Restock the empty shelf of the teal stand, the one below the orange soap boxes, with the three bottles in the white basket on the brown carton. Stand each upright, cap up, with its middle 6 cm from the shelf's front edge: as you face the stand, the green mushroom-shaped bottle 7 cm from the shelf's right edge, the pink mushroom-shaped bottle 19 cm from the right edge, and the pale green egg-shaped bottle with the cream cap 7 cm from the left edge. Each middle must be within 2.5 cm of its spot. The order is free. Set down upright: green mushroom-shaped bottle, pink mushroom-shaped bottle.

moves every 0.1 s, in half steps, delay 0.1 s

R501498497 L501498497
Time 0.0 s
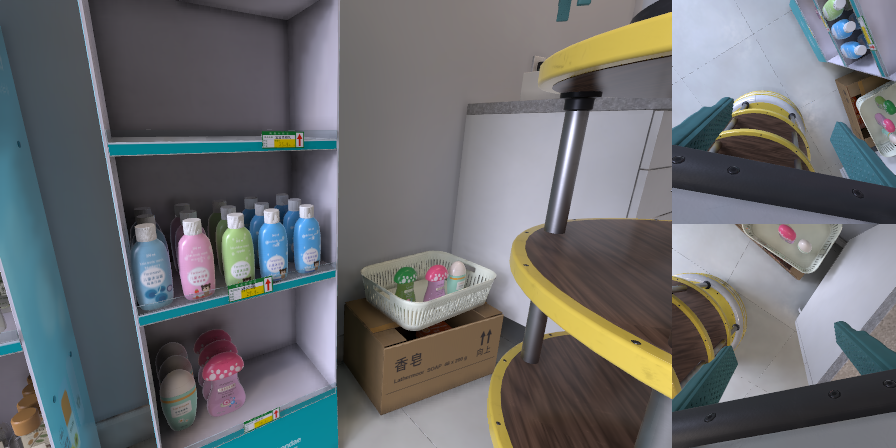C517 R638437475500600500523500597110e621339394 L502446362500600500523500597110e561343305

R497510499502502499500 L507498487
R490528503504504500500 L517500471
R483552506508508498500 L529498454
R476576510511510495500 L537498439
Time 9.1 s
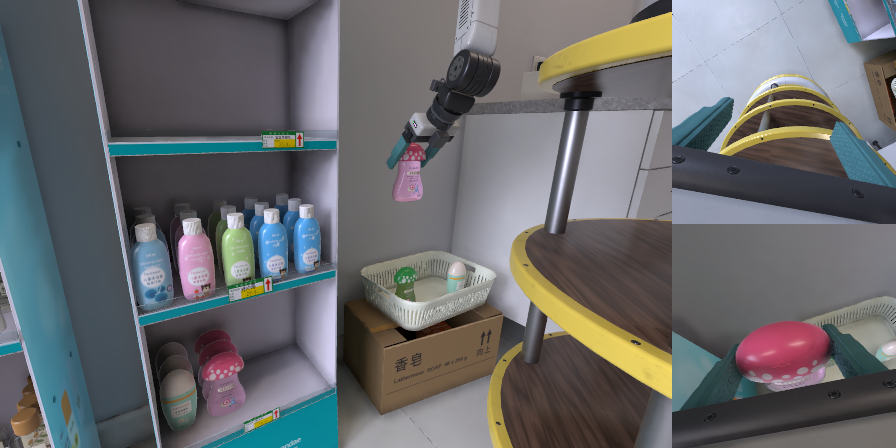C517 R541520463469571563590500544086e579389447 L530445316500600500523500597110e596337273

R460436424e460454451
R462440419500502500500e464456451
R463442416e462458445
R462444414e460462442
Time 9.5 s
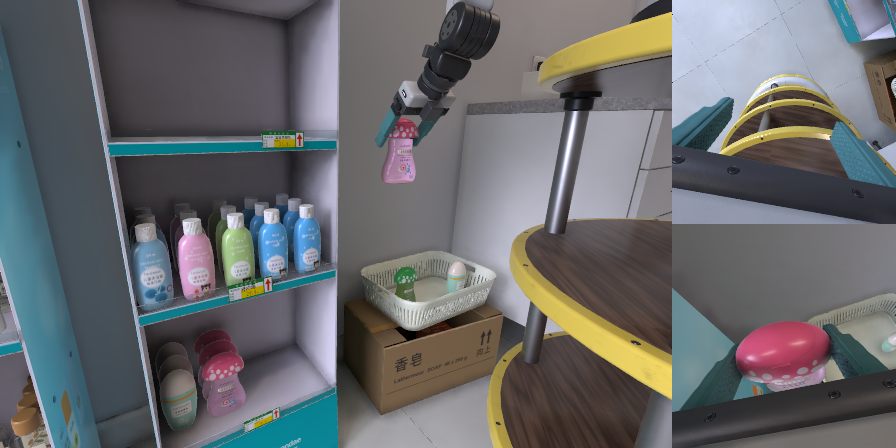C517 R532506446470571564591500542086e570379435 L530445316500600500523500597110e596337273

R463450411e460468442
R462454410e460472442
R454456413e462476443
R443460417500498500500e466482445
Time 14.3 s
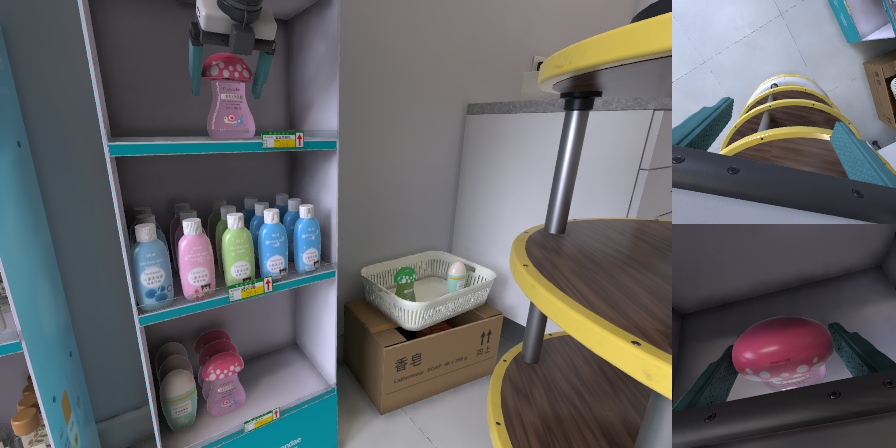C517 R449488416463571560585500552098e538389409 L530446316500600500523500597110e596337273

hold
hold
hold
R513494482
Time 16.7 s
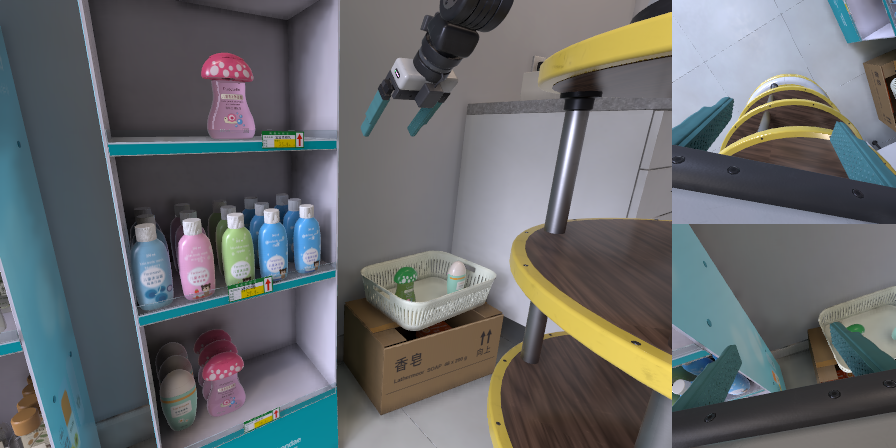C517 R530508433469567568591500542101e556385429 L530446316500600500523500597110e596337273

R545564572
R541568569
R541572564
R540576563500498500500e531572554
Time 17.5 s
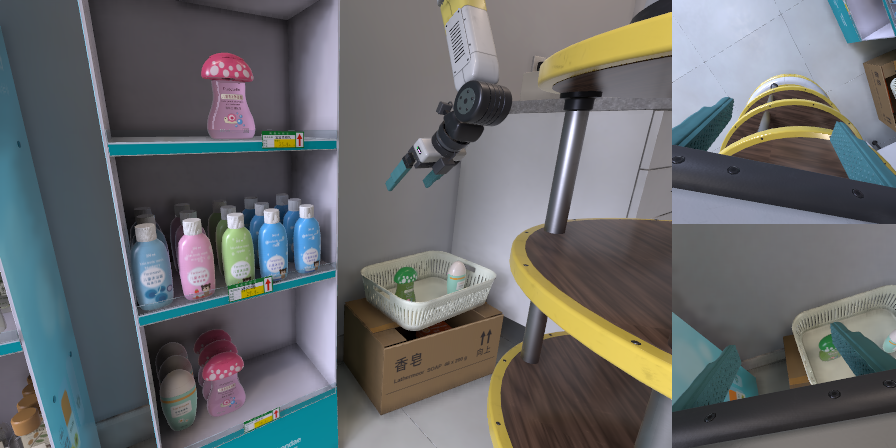C517 R547544463467567567590500544104e567416451 L530446316500600500523500597110e596337273

R532588547
R530588543500496500500e529582523
R529590541
R530592538500496500500
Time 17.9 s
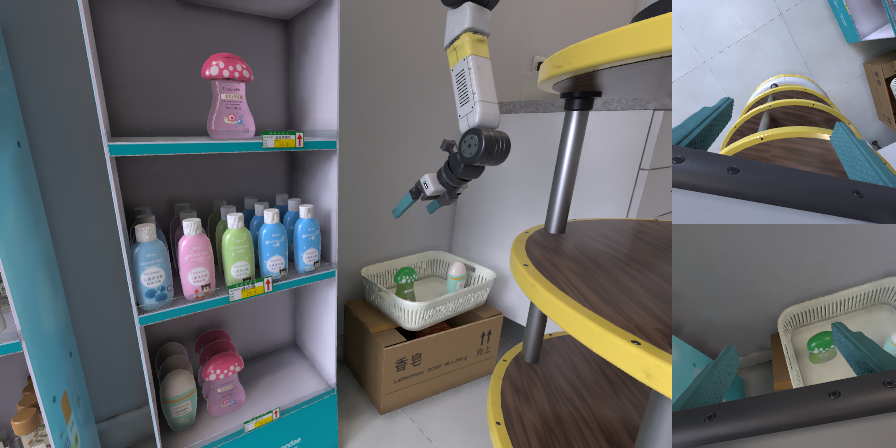C517 R553562472466567566589500546104e573434456 L531445316500600500523500597110e596337273

R526594534
R525594532500496500500
R525594532500494500500
R527596531
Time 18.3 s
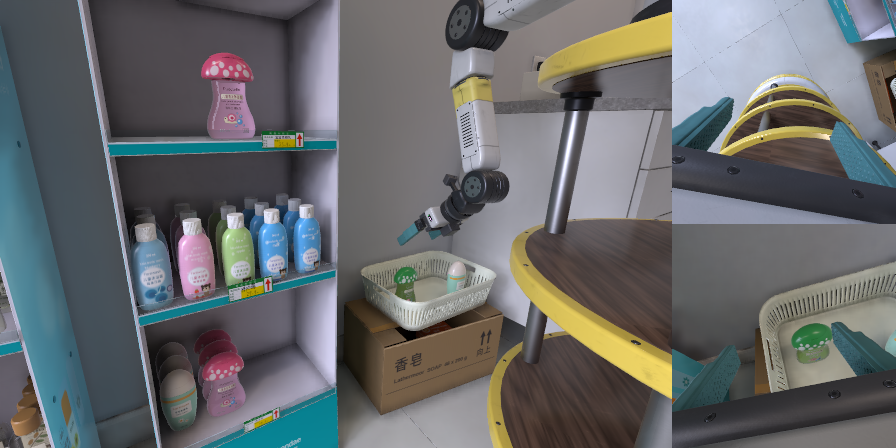C517 R559587481463567565587500550104e578453456 L530445316500600500523500597110e596337273

R527594531500496500500
R524590530500496500500
R522582527500496500500
R516562519
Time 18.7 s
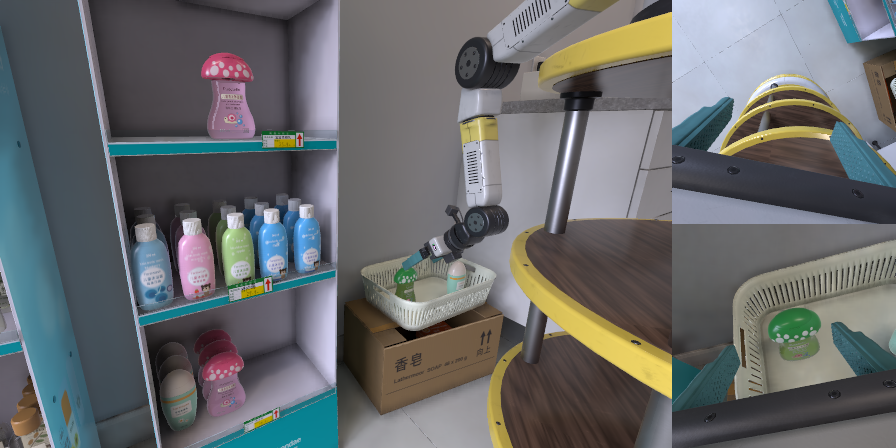C517 R565606488461566564585500552104e585472452 L531445316500600500523500597110e596337273

R511538513500498500500
R505516506
hold
hold
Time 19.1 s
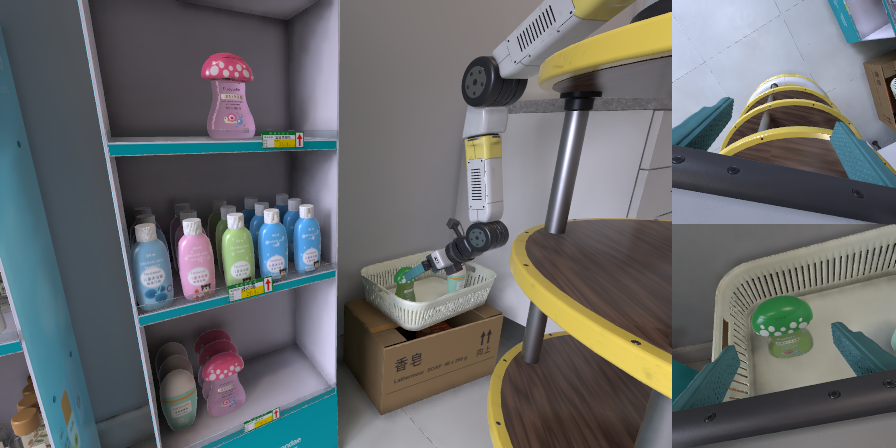C517 R565610489461567563585500553104e587477451 L530445316500600500523500597110e596337273

hold
hold
Re506498504
R499496498
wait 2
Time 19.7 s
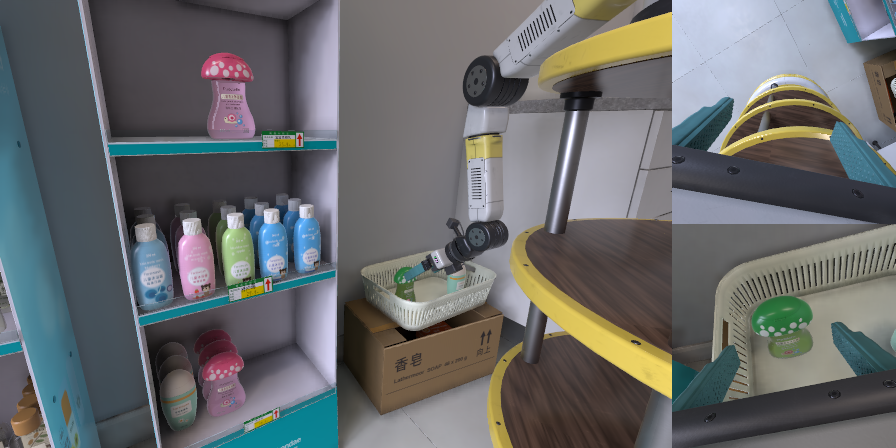C517 R565610489461567563585500553104e588477451 L530445316500600500523500597110e596337273

hold
R491510513
R482522531
R473534545
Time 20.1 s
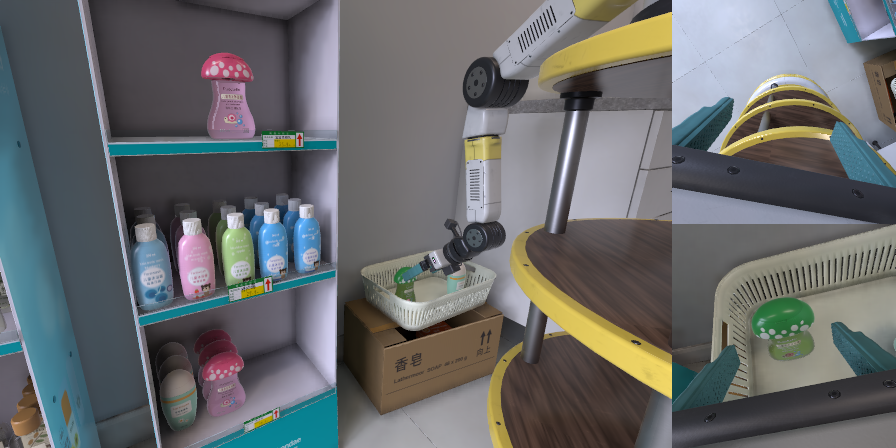C517 R563612492461566563585500553104e588479450 L530445316500600500523500597110e596337273

R469540549
R470538546499500498500
R477534538
R483528529
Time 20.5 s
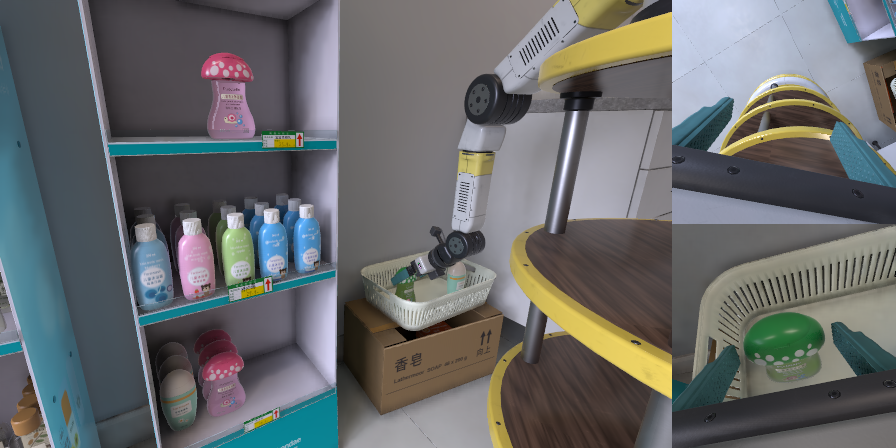C517 R556622503461567563585500553104e588489444 L530445316500600500523500597110e596337273

R488520521
R493510513
hold
hold
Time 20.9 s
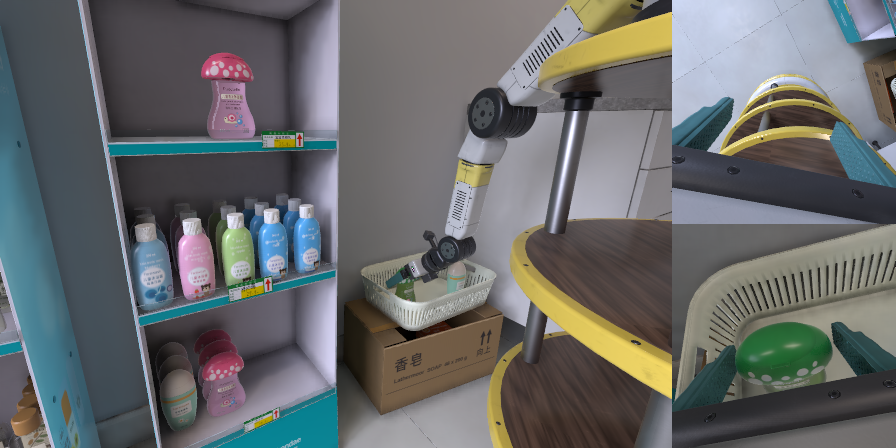C517 R555625506461567563585500553104e589494440 L530445316500600500523500597110e596337273

R501496497500500500494
hold
hold
R500498500500500500494
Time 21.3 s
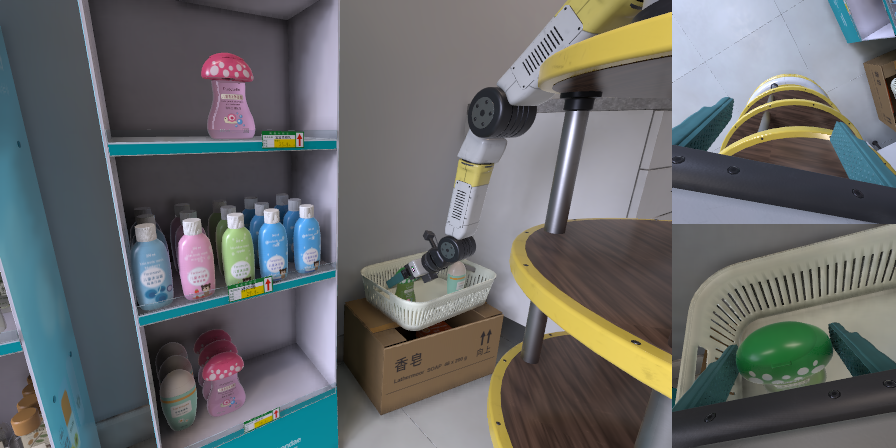C517 R555624506461567563585500553092e589494440 L530445316500600500523500597110e596337273

hold
R502498499501500502494
hold
R501498497500500500494
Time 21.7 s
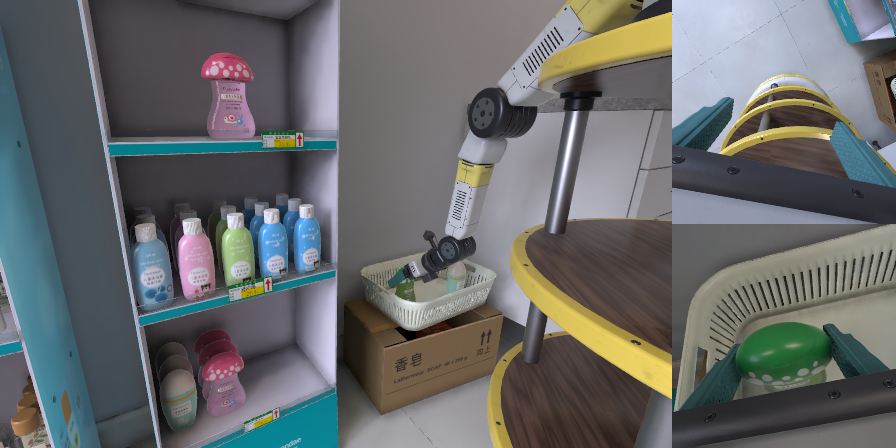C517 R555624506461567563585500553086e589494440 L530445316500600500523500597110e596337273

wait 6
R502500499
hold
hold
R501480497
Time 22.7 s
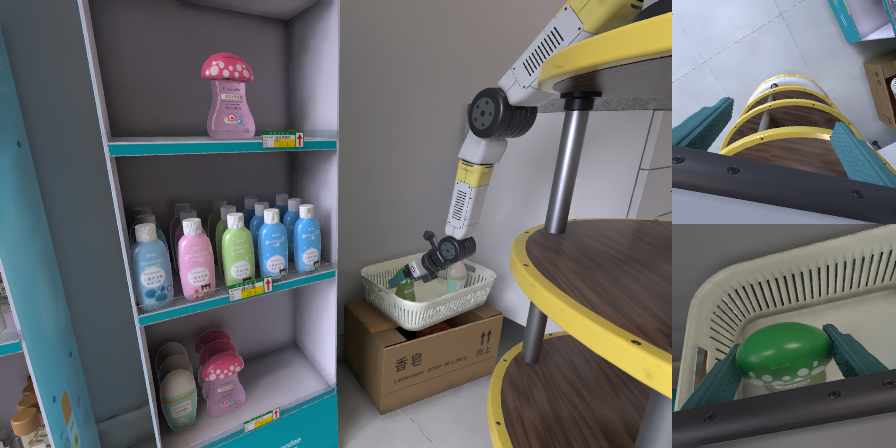C517 R555624505461567563585500553086e589494440 L530445316500600500523500597110e596337273

R501456497
R498424505
R499404503
R499392498
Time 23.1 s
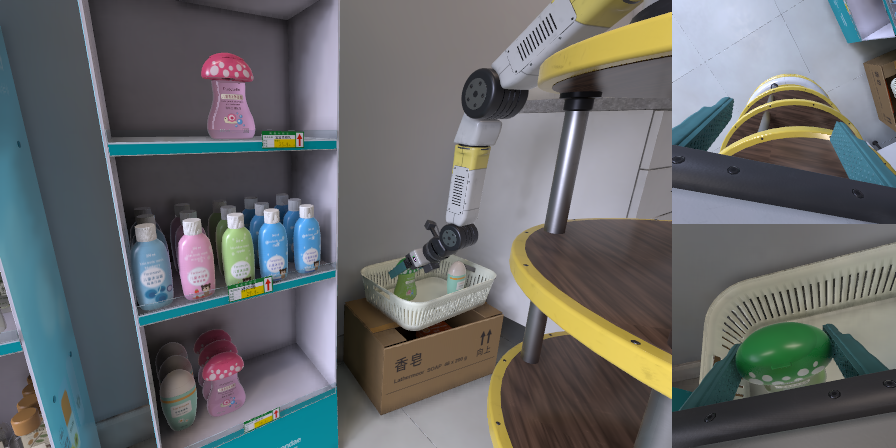C517 R555611505461567563585500553086e585478450 L530445316500600500523500597110e596337273

R499390494500502500500
R496390487501504502500
R493392477501504502500
R492398466502506499500
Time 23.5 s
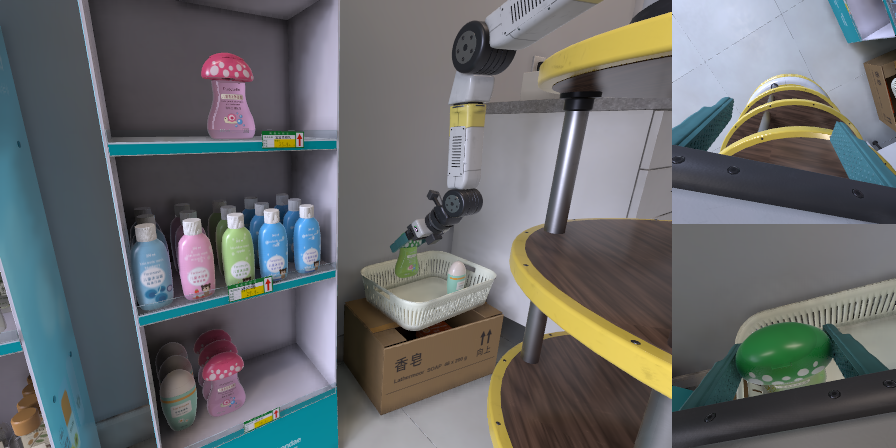C517 R554585501463568564587500550086e580454457 L530445316500600500523500597110e596337273

R489402456502508499500
R488406445501508502500
R486410440501508502500e477422494
R485414438501510502500
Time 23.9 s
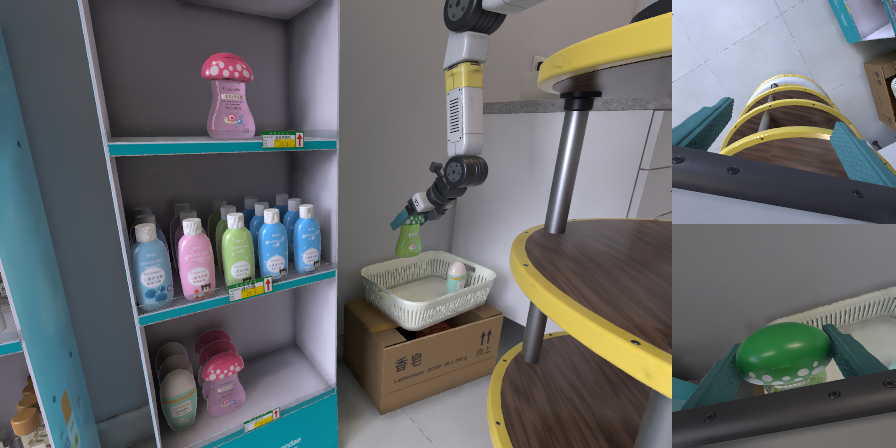C517 R552566488467567566590500544086e574435456 L530445316500600500523500597110e596337273

R484414436501510502500
R483414435502510499500
R481416436502508499500
R480418434501508502500
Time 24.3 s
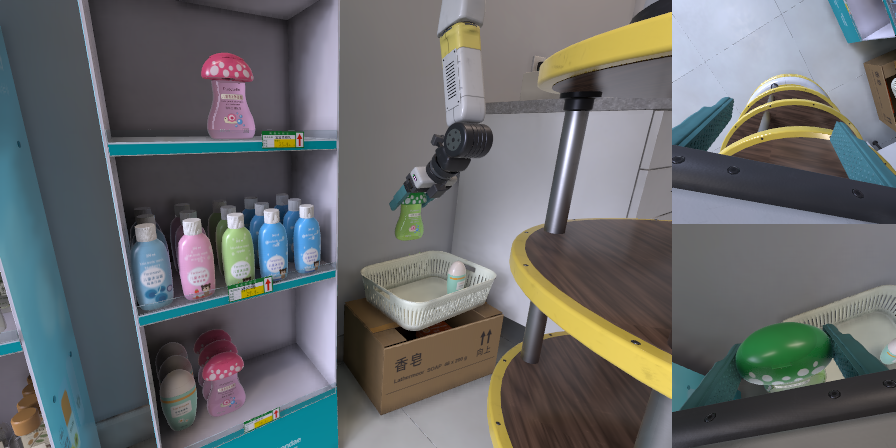C517 R548548474472567568592500538086e567419452 L530446316500600500523500597110e596337273

R478420433501508502500
R477420431500506500500e471438465
R475420432500506500500e475438463
R473422433501506502500
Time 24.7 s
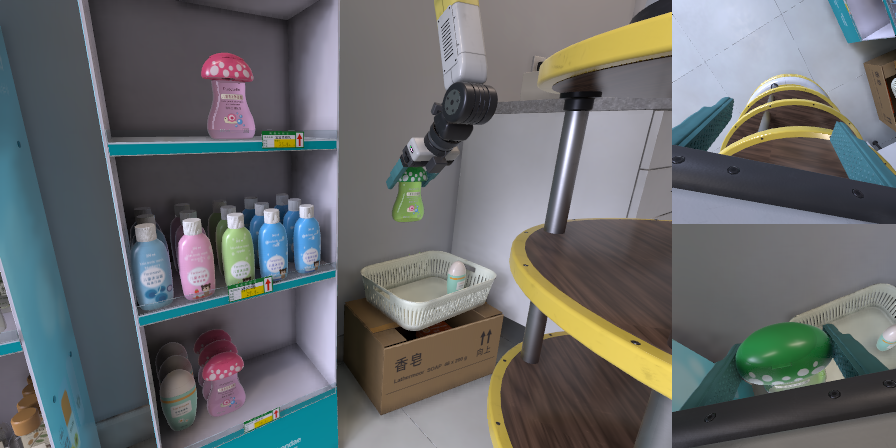C517 R543533461475568569594500534086e561404444 L530445316500600500523500597110e596337273

R472424431501506502500
R471426429
R469426428502502499500
R467428429502502499500e480440443
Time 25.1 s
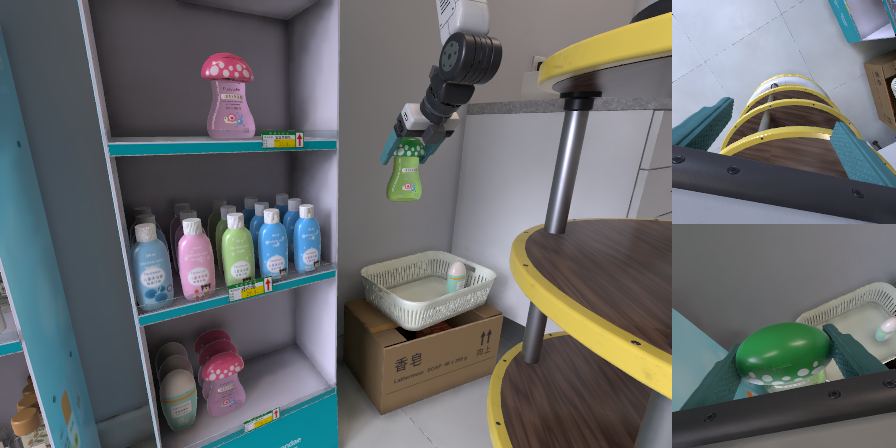C517 R536515444477567570595500531086e555390432 L530446316500600500523500597110e596337273

R464428428500502500500e488440444
R463430429
R458432429
R451436433501498502500
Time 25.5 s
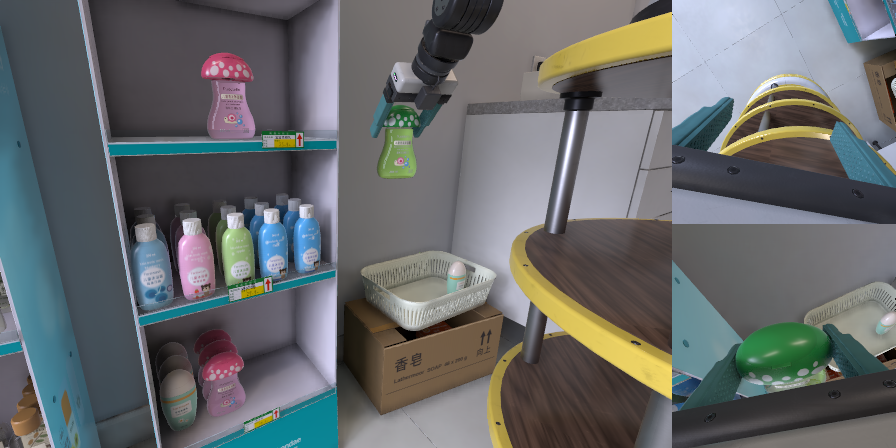C517 R529502430478567571595500530086e554376418 L530446316500600500523500597110e596337273

R444438436501494502500e504456449
R435440441500490500500
R426442445500488500500
R420446451500486500500
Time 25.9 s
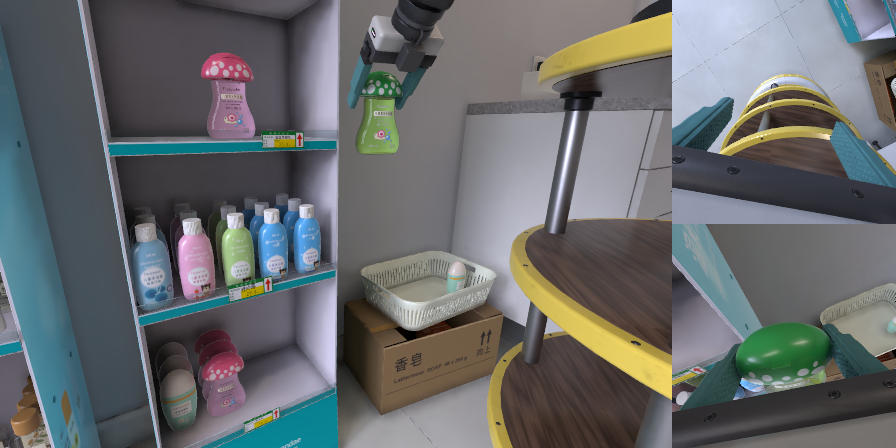C517 R512487415472567569593500538086e555367407 L530446316500600500523500597110e596337273

R416450457501482502500
R417456463499480503500e504490487
R423460467501482502500
R441470476500486500500
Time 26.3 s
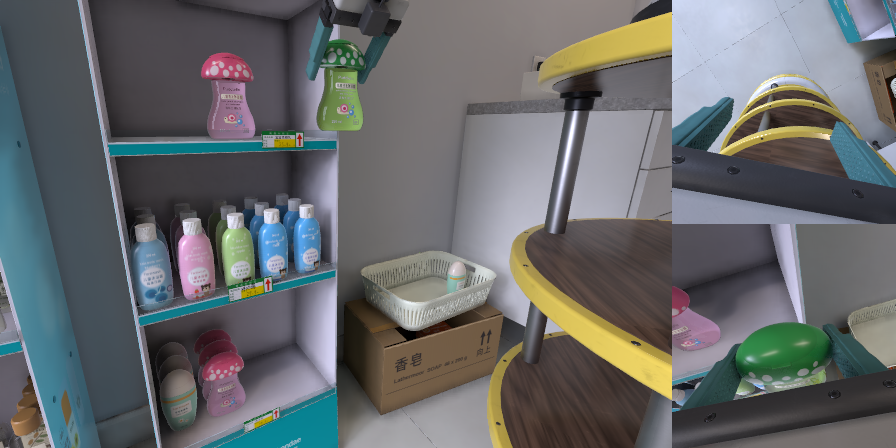C517 R494478408463567565587500550086e556363403 L530446316500600500523500597110e596337273

R462480483500490500500
R483490493
hold
hold
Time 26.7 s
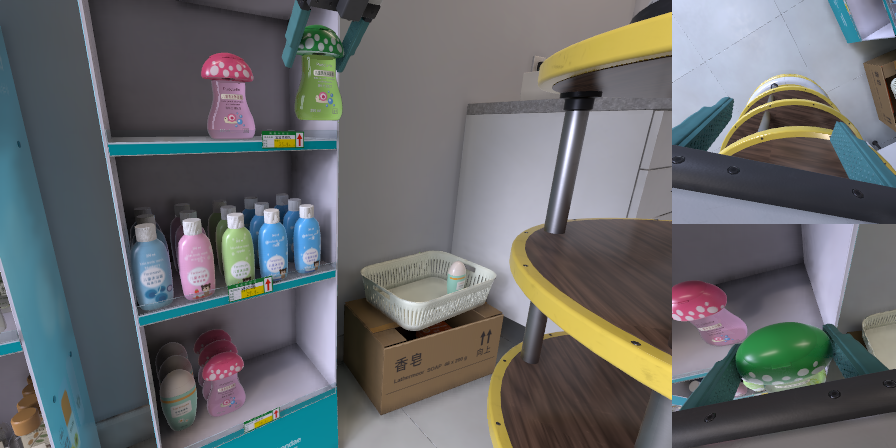C517 R490477406461567563585500552086e556363402 L530446316500600500523500597110e596337273

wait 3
R504496500
hold
R503498501
hold
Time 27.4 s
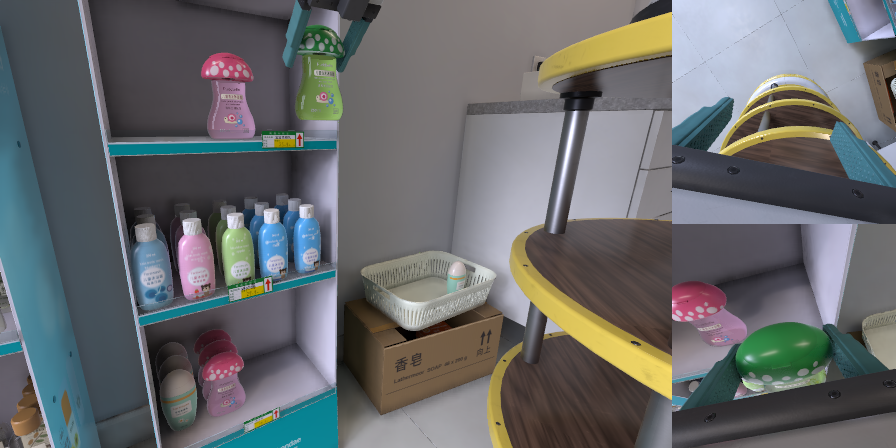C517 R491477406461567563585500552086e556363402 L530446316500600500523500597110e596337273

hold
R494498514
R483498533
R472498552
R464496563
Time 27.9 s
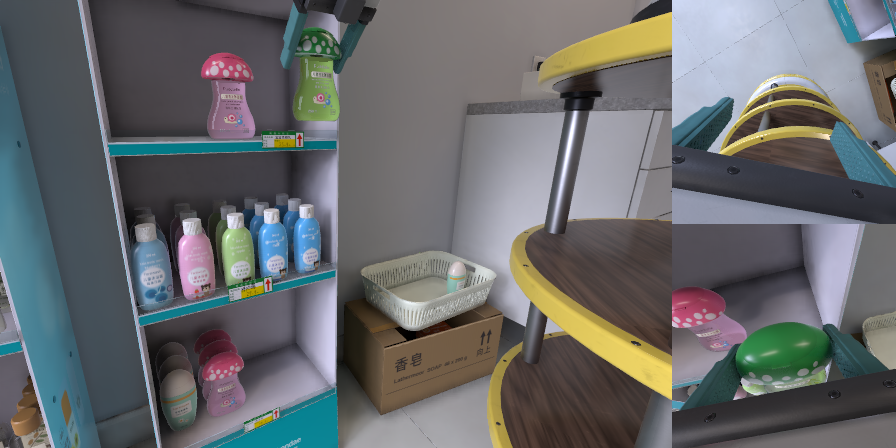C517 R487477413462567563585500552086e557364405 L530446316500600500523500597110e596337273

R461498566
R461500566e501518533
R468508556
R476520546
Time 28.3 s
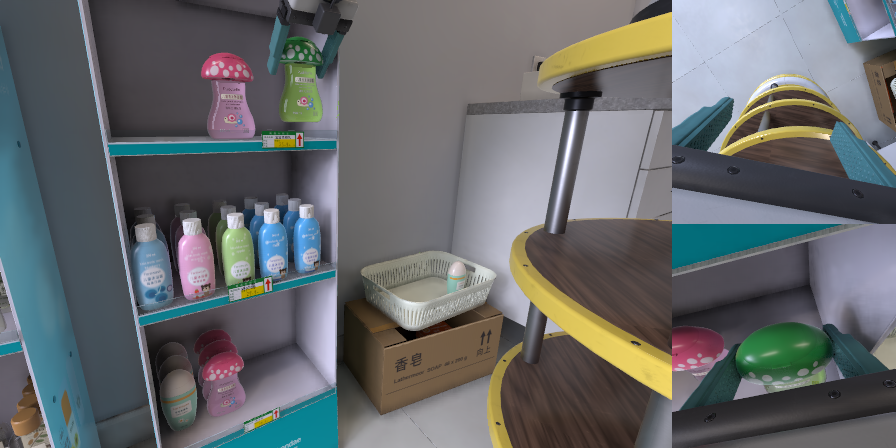C517 R479478426462567563585500552086e557367411 L530446316500600500523500597110e596337273

R484528530
R489528519
R496522509
R501514502
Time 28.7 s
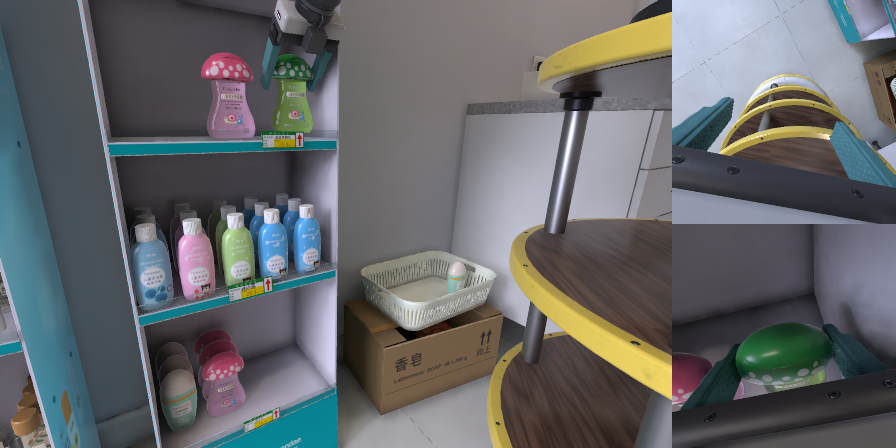C517 R475484433461567563585500552086e554372414 L530446316500600500523500597110e596337273

R503506496
hold
R503504496498500501500
hold
